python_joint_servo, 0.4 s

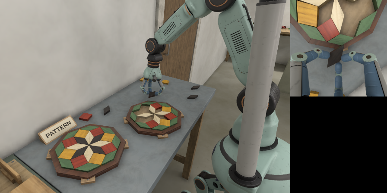R joints -6 17 109 5 45 -18, 430 71 58, -1 9 -100, 93 36 2, 26, tips 0 -32 133, 14 8 132, -12 7 131. Torso joints 216. Base. Camera -164 699 525, 62 -61 -49, -69 -72 3
arm.servo_j([-0.111, 0.292, 1.895, 0.095, 0.786, -0.322])
arm.gripper.move(0.026)
arm.move_thumb(0.000, -0.032, 0.133)
arm.move_index(0.014, 0.008, 0.132)
arm.move_middle(-0.012, 0.007, 0.131)
torso.move(0.216)
base.move(0.000, 0.000, 0.000)

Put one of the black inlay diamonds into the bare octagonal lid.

arm.servo_j([-0.222, 0.163, 2.160, 0.158, 0.654, -0.222])
arm.gripper.move(0.011)
arm.move_thumb(0.000, -0.028, 0.131)
arm.move_index(0.011, 0.004, 0.130)
arm.move_middle(-0.011, 0.005, 0.130)
